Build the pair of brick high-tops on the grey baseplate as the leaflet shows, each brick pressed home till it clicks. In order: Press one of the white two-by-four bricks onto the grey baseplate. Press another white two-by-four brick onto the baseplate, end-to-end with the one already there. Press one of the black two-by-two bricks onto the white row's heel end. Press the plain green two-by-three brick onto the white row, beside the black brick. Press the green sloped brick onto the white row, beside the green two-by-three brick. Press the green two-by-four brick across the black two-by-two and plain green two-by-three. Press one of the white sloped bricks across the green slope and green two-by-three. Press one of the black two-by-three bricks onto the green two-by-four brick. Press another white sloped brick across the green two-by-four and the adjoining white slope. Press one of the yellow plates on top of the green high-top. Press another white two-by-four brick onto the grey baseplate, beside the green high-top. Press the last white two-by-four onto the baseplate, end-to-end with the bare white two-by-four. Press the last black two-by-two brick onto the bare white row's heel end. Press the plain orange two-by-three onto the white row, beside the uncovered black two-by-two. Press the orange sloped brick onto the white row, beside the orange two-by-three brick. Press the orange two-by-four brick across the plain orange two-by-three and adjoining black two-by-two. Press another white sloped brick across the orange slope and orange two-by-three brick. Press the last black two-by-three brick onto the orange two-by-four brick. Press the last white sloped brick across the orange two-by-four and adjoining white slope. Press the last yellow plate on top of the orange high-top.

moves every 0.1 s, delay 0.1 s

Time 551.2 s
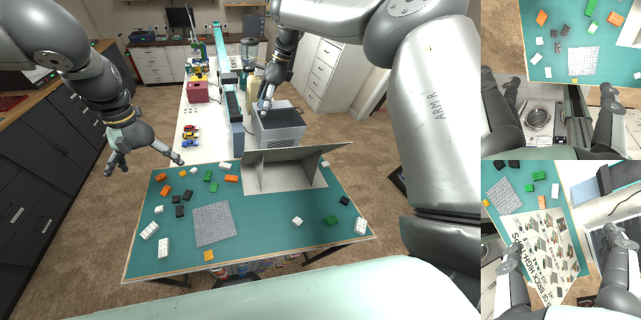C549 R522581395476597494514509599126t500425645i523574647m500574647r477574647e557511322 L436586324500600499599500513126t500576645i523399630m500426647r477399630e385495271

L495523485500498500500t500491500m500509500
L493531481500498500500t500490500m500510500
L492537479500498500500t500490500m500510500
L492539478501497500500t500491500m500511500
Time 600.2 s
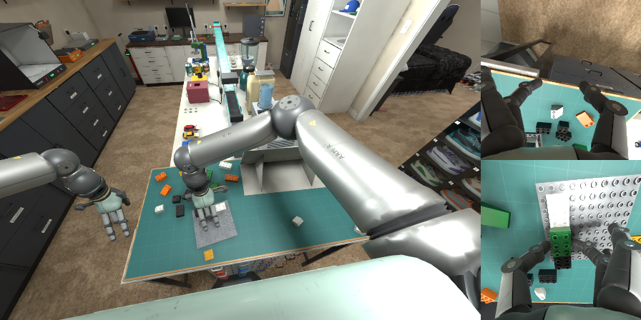C549 R463658323501600498529498404033t500475644i523579644m500525646r477579644e528552327 L382657320500600500472500596060t500540645i523398629m500462646r477398629e357548261

R502481511501520500500t500489500i500516489m500510500r500513491
R502484516501532500500t500494500r500510493e505495502 Le500500502
R503490519500537500500i500507494r500508494e502492501
R503496521500539500500i500504497e501497501
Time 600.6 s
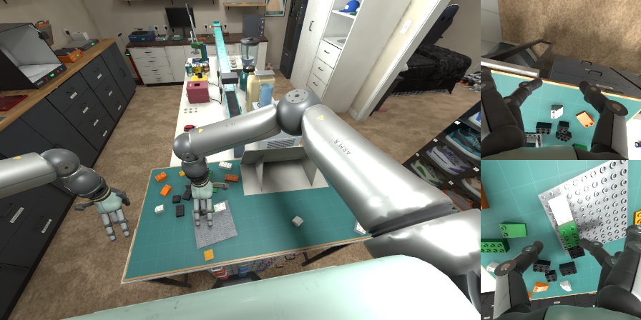C549 R464650329500600498492498400059t500461644i523599632m500538646r477596634e531549328 L382657320500600500472500596060t500540645i523398629m500462646r477398629e356548261

R503500522501540500500i500503498r500504497e502507502
R503502521501540500500r500503498e500505500
R503503521501540500500r500503498e498504500
R503505521501541500500e498509499
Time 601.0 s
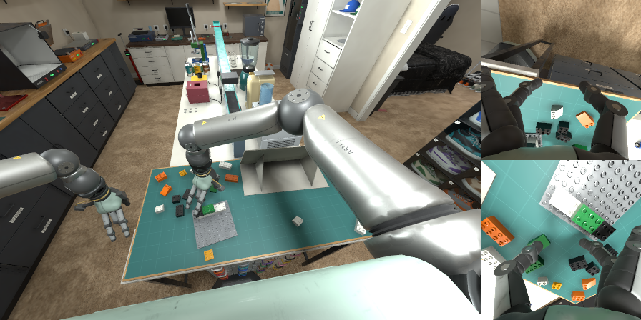C549 R465650339500600499436499423059t500461645i523603629m500538646r477601630e532549328 L382657320500600500472500596060t500540645i523398629m500462646r477398629e356548261

R503507521501541500500e497514499
R503508521501539500500e494508498
R503508520501538500500e492506498
R502506519501536500500
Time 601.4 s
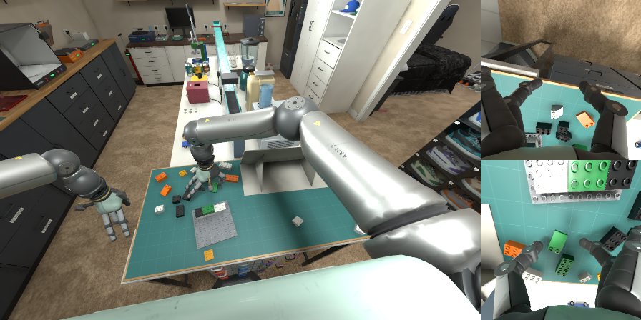C549 R466654349500600499403500474059t500461645i523603629m500538646r477603629e531553328 L382657320500600500472500596060t500540645i523398629m500462646r477398629e356548261

R502506514501530500500
R502505510501522500500
R502503506500513500500
R502500503500506500500
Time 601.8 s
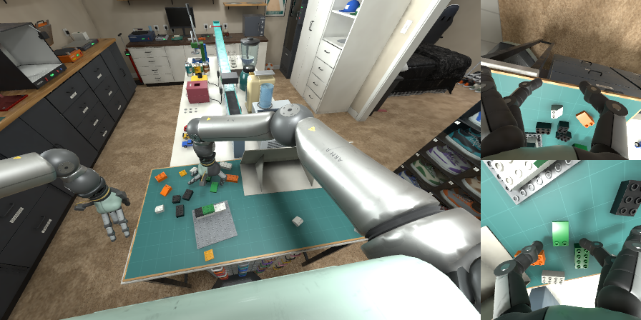C549 R466657355500600500401500515059t500461645i523603629m500538646r477603629e529557327 L382657320500600500472500596060t500540645i523398629m500462646r477398629e356548261

hold
hold
hold
R502504500t500503500m500497500
R502509501501501500500t500505500m500495500
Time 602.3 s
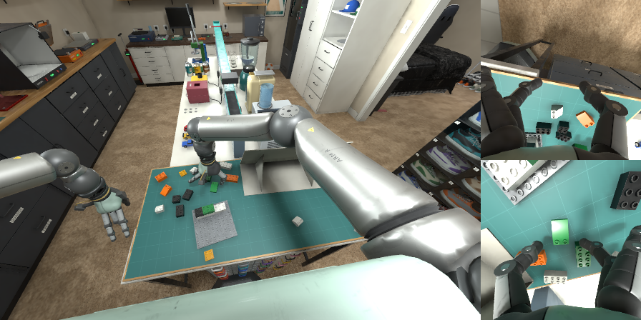C549 R466657356500600500402500518059t500461645i523603629m500538646r477603629e529558327 L382657320500600500472500596060t500540645i523398629m500462646r477398629e356548261

R501513500501502500500
R501514499t500505500m500495500
R502511499t500505500m500495500
R502507499
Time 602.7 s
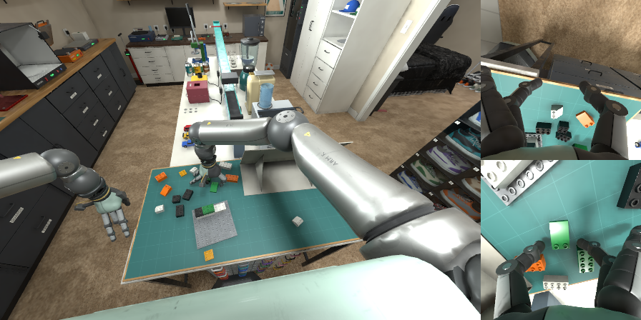C549 R467662356500600500402500520051t500465645i523603629m500533646r477603629e528561326 L382657320500600500472500596060t500540645i523398629m500462646r477398629e356548261

R501503499t500504500m500495500
R501500499t500504500m500496500
Rt500505500m500496500
Rm500496500
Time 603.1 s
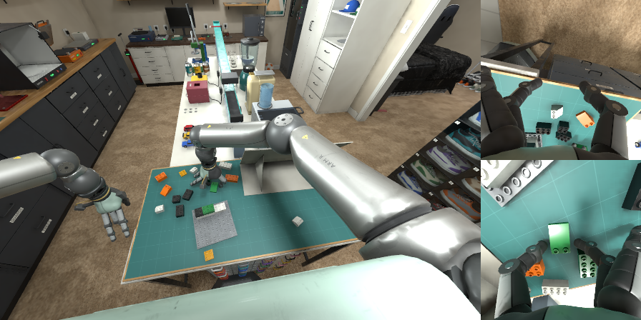C549 R467665356500600500402500520041t500469645i523603629m500528646r477603629e527562326 L382657320500600500472500596060t500540645i523398629m500462646r477398629e356548261

Rt500505500m500496500
Rt500504500m500496500
Rt500504500m500496500
R502498499t500504500m500496500
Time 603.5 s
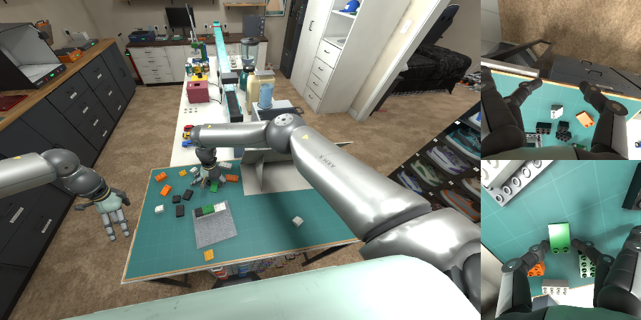C549 R467665356500600500402500520032t500474645i523603629m500524646r477603629e527562326 L382657320500600500472500596060t500540645i523398629m500462646r477398629e356548261

R502490499t500504500m500496500
R502482497500498500500t500510497i500499501m500484495r500498502
R503479492500487500500t500522491i500496504m500467484r500495504
R505479486499475500500t500530485i500493506m500456473r500494505
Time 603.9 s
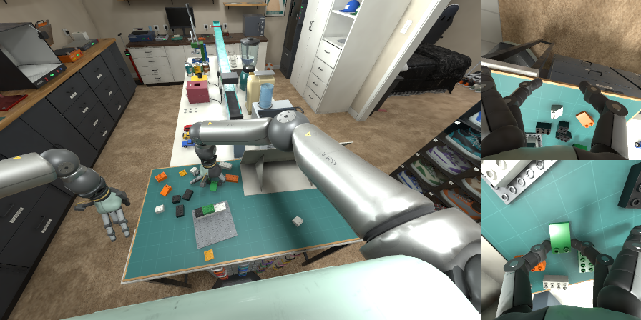C549 R467661356500600501402500519028t500477645i523602629m500522647r477602629e529560327 L382657320500600500472500596060t500540645i523398629m500462646r477398629e357548261

R506482482499468500500i500492506r500494505e508479503
R506486481500464500500t500531485i500493505m500456473r500494505
R506487481500463500500i500494505r500494505
R506488481499464500500i500493504r500493505
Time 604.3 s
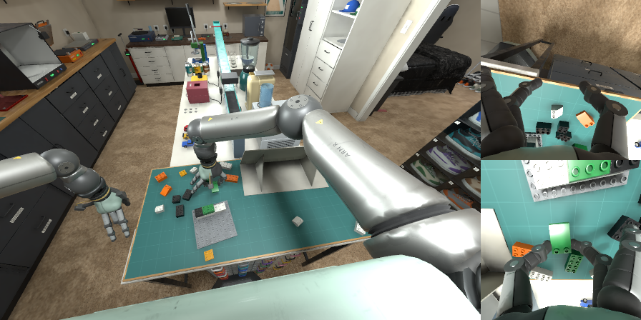C549 R468653349500600501404500473025t500478644i523594636m500521646r477596635e533551329 L382657320500600500472500596060t500540645i523398629m500462646r477398629e356548261

R506490481499464500500i500493504
R506493481500464500500i500493504
R506495480500464500500t500530486i500493504r500497502e500486499
R506497481500464499500i500493504r500497502e497485498
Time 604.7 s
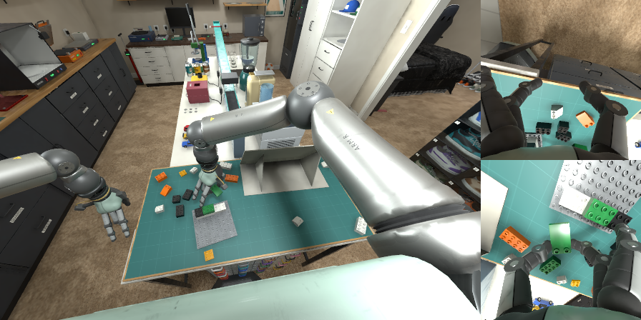C549 R470649341500600501433500426025t500478644i523586641m500521646r477589640e536545329 L382657320500600500472500596060t500540645i523398629m500462646r477398629e356548261

R506499481500463500500e498487498
R506500481499464500500
R506500482499466500500
R505501483500467500500
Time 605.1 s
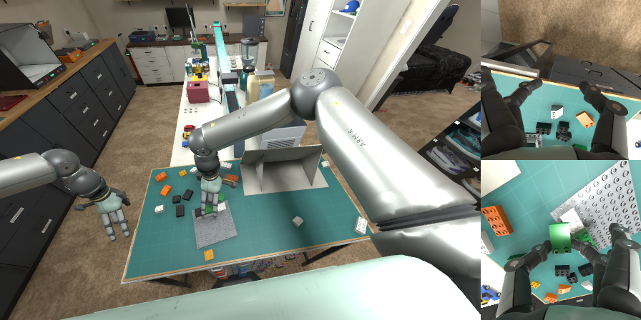C549 R472649333500600501483501402025t500478644i523580644m500521646r477586642e536538329 L382657320500600500472500596060t500540645i523398629m500462646r477398629e357548261

R505504485500473500500
R504505489500480500500
R502504494500488500500
R502502496500495500500
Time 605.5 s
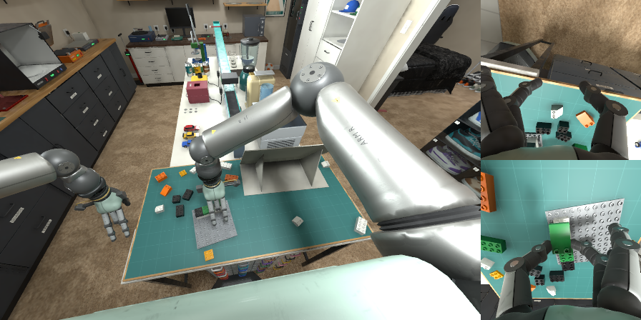C549 R474651327500600501524501403025t500478644i523580645m500521646r477586642e536536328 L382657320500600500472500596060t500540645i523398629m500462646r477398629e356548262

R502501498
hold
R501499500500500500500
hold
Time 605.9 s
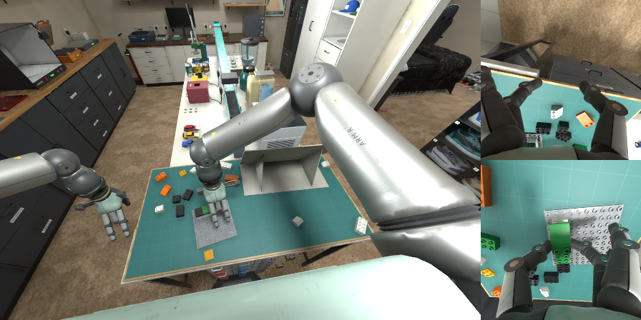C549 R474652326500600501529501404025t500478644i523580645m500521646r477586642e535537328 L382657320500600500472500596060t500540645i523398629m500462646r477398629e356548261

hold
hold
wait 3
R500502499499501500500
R499506498498501500500
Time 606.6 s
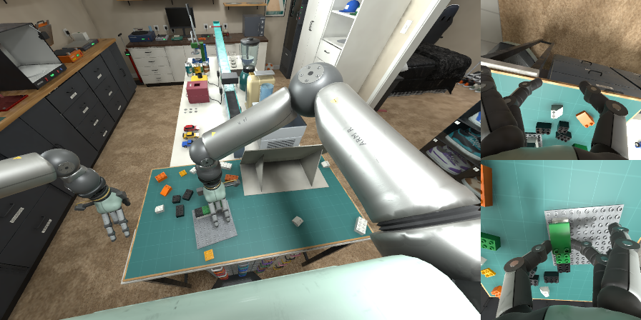C549 R474651326500600500529500404025t500478644i523580645m500521646r477586642e535537328 L382657320500600500472500596060t500540645i523398629m500462646r477398629e356548261

R500511498
R501513499
R501511499
R500506499
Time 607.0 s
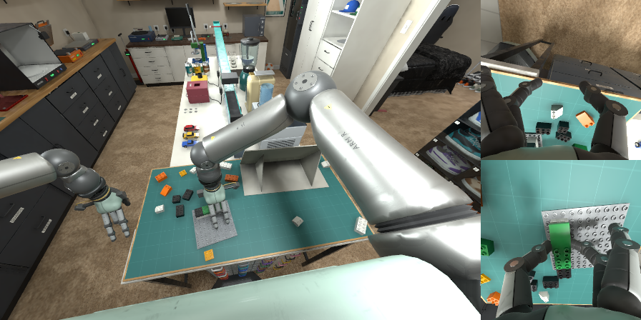C549 R473656326500600499528499404025t500478644i523580645m500521646r477586642e534540328 L382657320500600500472500596060t500540645i523398629m500462646r477398629e357548261

R500502500
hold
R502500498
R502500496
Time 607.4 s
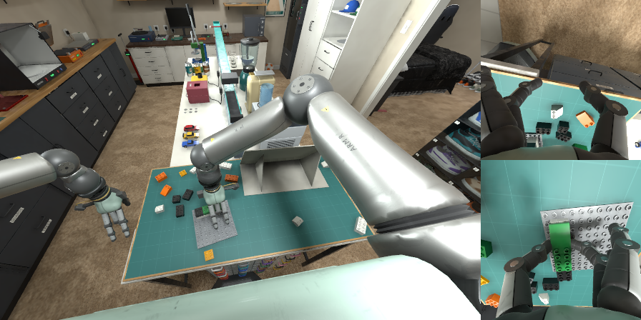C549 R473658326500600499528499404025t500478644i523580645m500521646r477586642e533542328 L382657320500600500472500596060t500540645i523398629m500462646r477398629e356548262

hold
R501500499
R500500500
R500501502e496500499
R500503501e496501499
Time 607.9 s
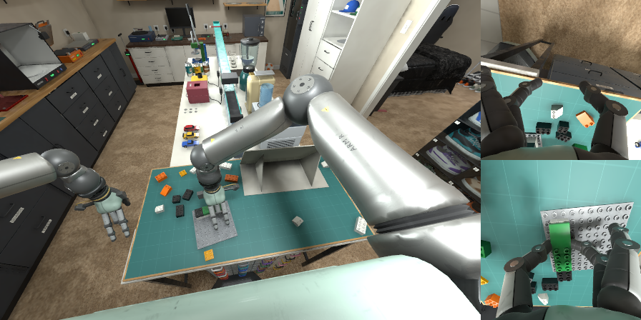C549 R473658326500600499528499404025t500479644i523580645m500521646r477586642e533542328 L382657320500600500472500596060t500540645i523398629m500462646r477398629e356548261

R501506500e498505500
R502509499e498507500
R502511499
R502510499
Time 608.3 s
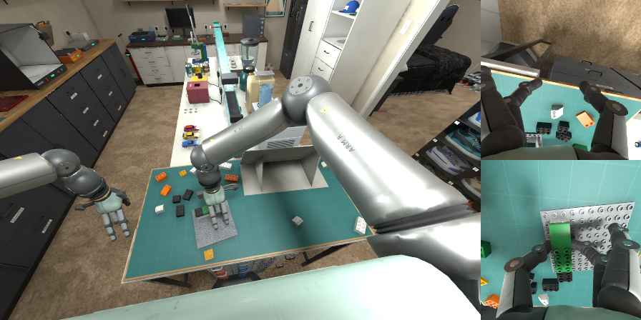C549 R473659327500600499528499404025t500479644i523580645m500521646r477586642e533542329 L382658320500600500472500596060t500540645i523398629m500462646r477398629e356548262

hold
hold
R502511499
R502512499
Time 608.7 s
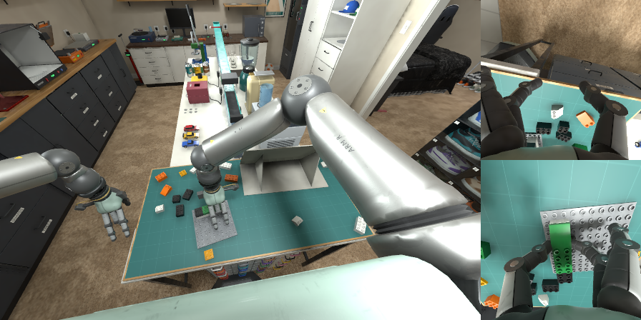C549 R472659327500600499528499404024t500479644i523580645m500521645r477586642e532542329 L381657321500600500472500596060t500540645i523398629m500462646r477398629e356548262

R501513498
hold
R502513498
hold
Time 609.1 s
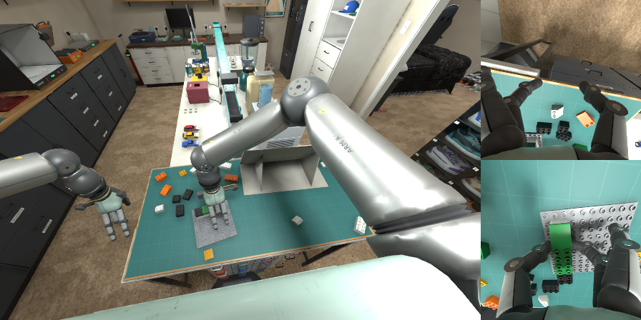C549 R472660327500600499528499404024t500479643i523580645m500521645r477586642e532543329 L381657321500600500472500596060t500540645i523398629m500462646r477398629e356548263

hold
Ri500499500m500456475r500501499
R502511498t500522491m500465484
R502508498t500508498m500487497r500501500
R502504498t500499500i500501500m500499500
R502502498m500500501r500499501
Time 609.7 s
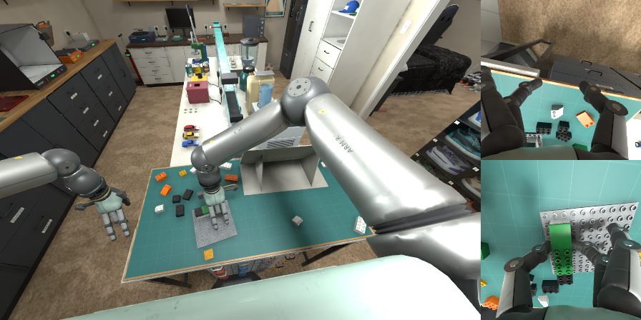C549 R472660327500600499528499404025t500479643i523579645m500522645r477587641e532543329 L381657321500600500472500596060t500540645i523398629m500462646r477398629e356548262

R502500499r500499501 L503498500
R502498499t500500499m500500499 L510497504500496500500
Rt500498500m500501499 L519495510500492500500
R501497499t500492500i500507496m500506499r500505497 L531494518499487499500
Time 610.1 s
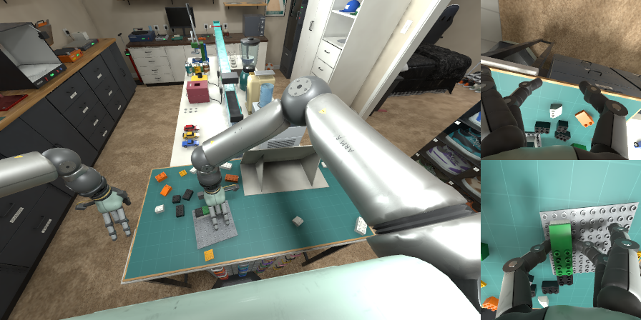C549 R473660326500600499528499404030t500477644i523580645m500524646r477587642e533542328 L383657321500600500470500595060t500540645i523398629m500462646r477398629e357548263

R501495499t500486501i500513492m500512501 L541493526498482499500
R501489499t500484501i500517489m500514501r500511492 L547493530498479499500
R504482499t500489501i500513491m500509501r500509493 L551493532498478499500e529500545
R517477498i500511492 L551495531498477498500e533502542
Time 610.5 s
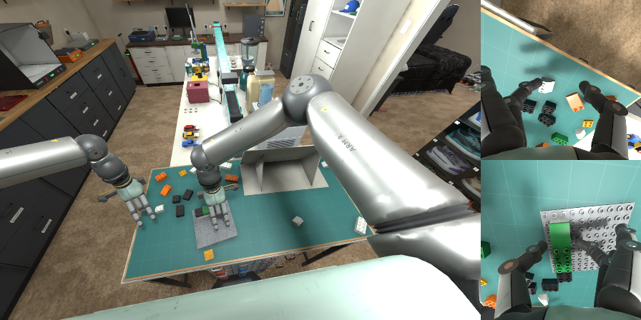C549 R473657326500600499528499404049t500466644i523590639m500533646r477590639e533541328 L400654332502600498447503584060t500540645i523398629m500462646r477398629e365548277

R532474496i500507494r500504497 L552496532498477498500e534506541
R544477495i500505496m500501500r500505496 L551498531499478498500e535508537
R550481495 L552500532499477498500
R553485495i500503497r500504496 L551503532499477498500
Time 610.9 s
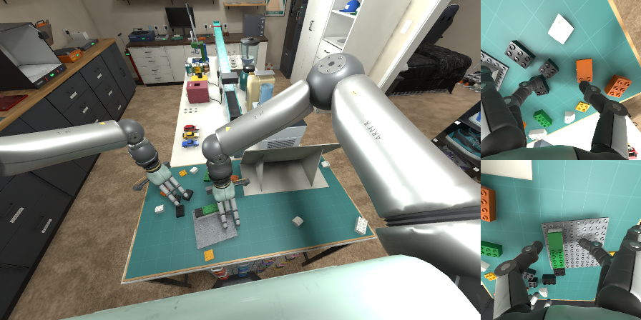C549 R482648325500600499528499404059t500461645i523601631m500537646r477595636e546532329 L420653344505600496424506564060t500540645i523398629m500462646r477398629e380550294

R554488495i500502498r500504496 L550505531499478498500
R554488495500501500500 L548504531500478497500
R553489495i500502498e552490487 L545505528500480498500
R552492494i500503497r500504496 L537505522501484498500e536510518
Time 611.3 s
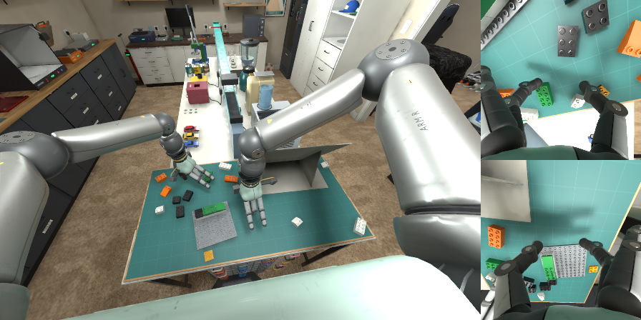C549 R505643323500600499528499404059t500461645i523601631m500538646r477598634e569527326 L442657358509600496407510534060t500540645i523398629m500462646r477398629e398557306

R548494494e553507484 L527503516501488499500
R539496495e549517486 L515501510501492499500
R529499496e536517489 L507501504
R517499498e519510493 L501500501
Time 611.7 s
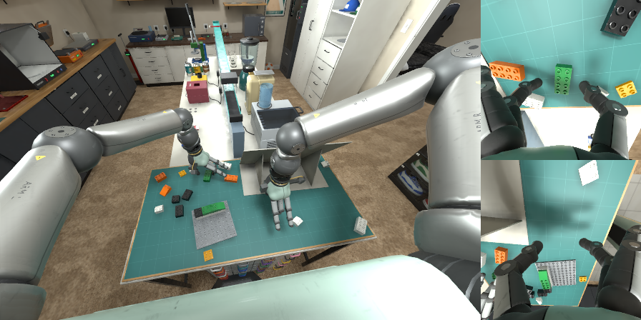C549 R528638320499600500527500404059t500461645i523601631m500538646r477597634e591527319 L457657367512599498401512511060t500540645i523398629m500462646r477398629e409559311

R507499499501500499500r500504497
L498500498500500500500
hold
Rr500504496
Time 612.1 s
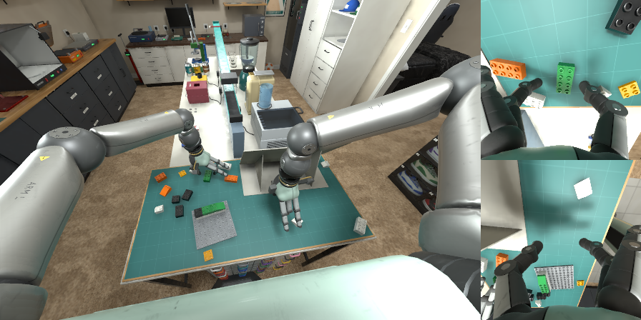C549 R534639320500600500527500404059t500461645i523601631m500538646r477598633e597530316 L457658368512599499401512510060t500540645i523398629m500462646r477398629e410559312

hold
Rr500504497
hold
R498500499
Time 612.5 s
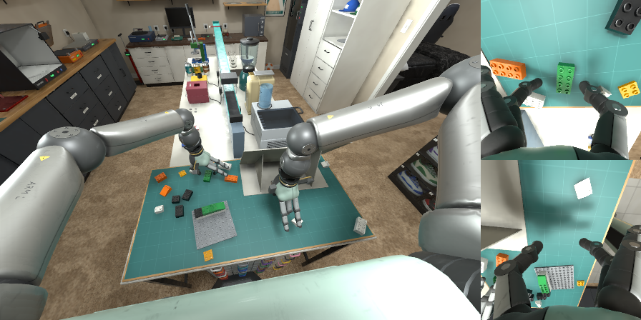C549 R534639320500600500527500404059t500461645i523601631m500538646r477599632e597530316 L457658368512599499401512510060t500540645i523398629m500462646r477398629e410559312

R497499499r500501499 L499499498
R498499498
hold
hold
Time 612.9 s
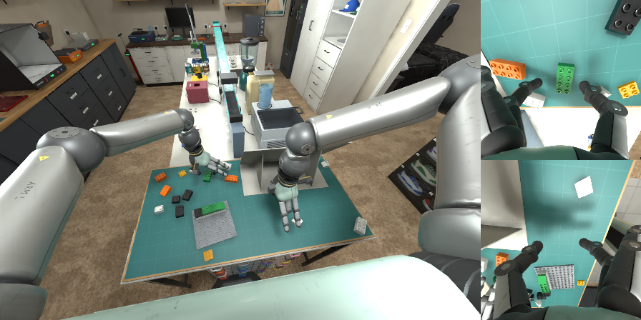C549 R533639320500600500527500404059t500461645i523601631m500538646r477603629e597530317 L457658368512599499401512510060t500540645i523398629m500462646r477398629e410559311

hold
L498504502t500497500m500503500
L497509505t500495500m500505500
L498513504
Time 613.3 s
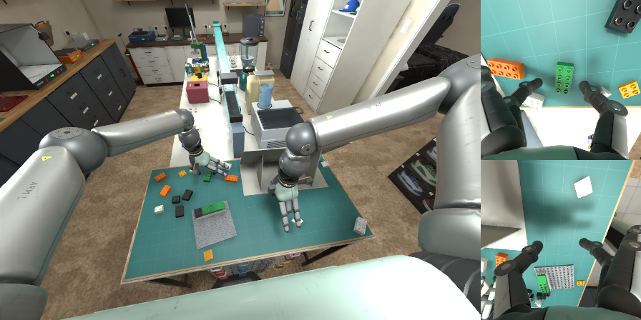C549 R533639320500600500527500404059t500461645i523601631m500538646r477602629e597530317 L457658369512599499401512511059t500539645i523398629m500462646r477398629e411560312

L499515502t500495500m500505500
L498512501t500495500m500505500
L499507499t500495500m500505500
L500503498t500495500m500505500
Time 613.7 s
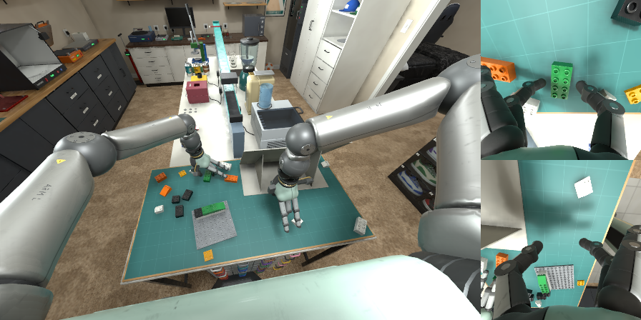C549 R533639320500600500527500404059t500461645i523601631m500538646r477602629e597530317 L456665370512599498401512510047t500534645i523398629m500469646r477398629e414563312

Lt500495500m500505500
Lt500495500m500505500
Lt500495500m500505500
L499499499t500495500m500504500
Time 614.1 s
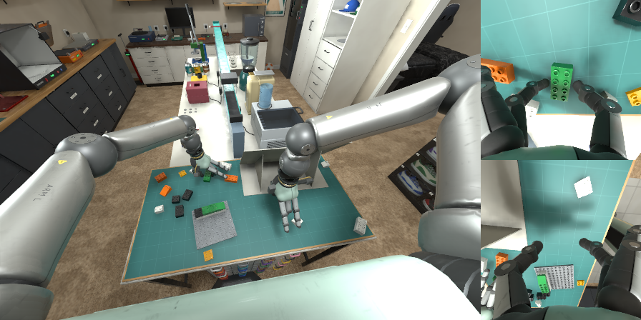C549 R533639320500600500527500404059t500461645i523601631m500538646r477602629e597530317 L457665370512599498401512510036t500528645i523398629m500474646r477398629e414564312

Lt500495500m500504500
Lt500495500m500504500
L500498498500501500500t500498500m500504500
L500491496500502500500t500490496i500502502m500517494r500502502
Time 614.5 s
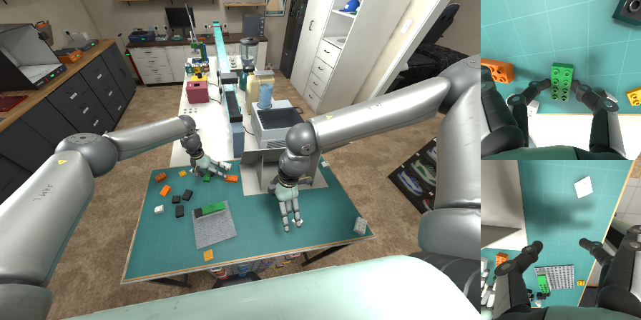C549 R533639320500600500527500404059t500461645i523601631m500538646r477602629e597530317 L456665370512599498401512511029t500524645i523398629m500477647r477398629e414564312

L500484491501505500500t500478491i500506505m500533484r500506505
L501480476501514500500t500469485m500544473
L501478461500524500500i500506505r500506505
L502479452499530500500t500469485i500506505r500506505
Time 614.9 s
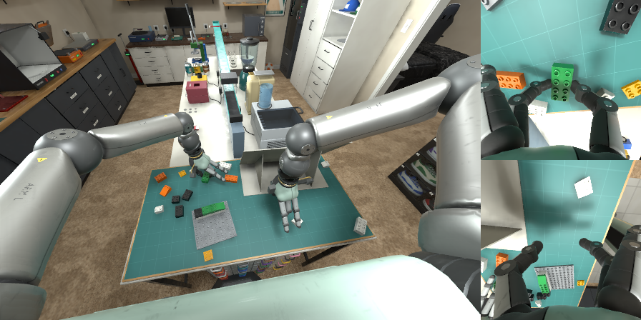C549 R533639320500600500527500404059t500461645i523601631m500538646r477602629e597530316 L457659363511599498404512526025t500523644i523403634m500480645r477403634e408560311

L503481448499532500500i500507505r500507505
L503484446500534500500i500507505
L503487446500535500500r500505503e484484492
L503490447499534501500i500505503r500506503
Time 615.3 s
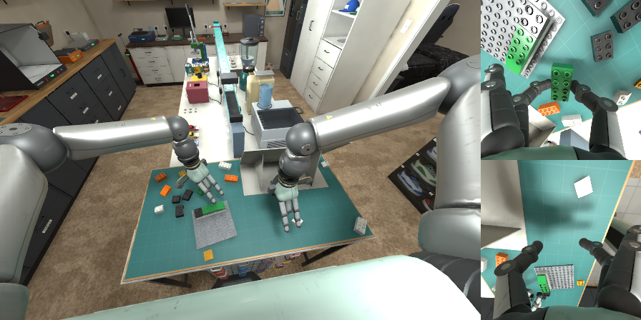C549 R533639320500600500527500404059t500461645i523601631m500538646r477602629e597530317 L458651341509599493429511569024t500522644i523410639m500480645r477410639e397553307

L503494452499531501500r500506504
L502499460499525500500r500506504
L502503470499519500500i500503502r500506503
L501503482499511500500i500504502r500502501
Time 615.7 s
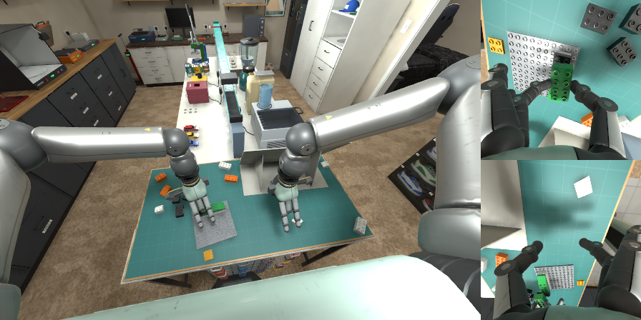C549 R533639320500600500527500404059t500461645i523601631m500538646r477602629e597530317 L458649322504599490464511592024t500522644i523414641m500480645r477416643e393549305

L500502490499505500500
Li500501501r500501500
L500500498i500502501r500501500
hold
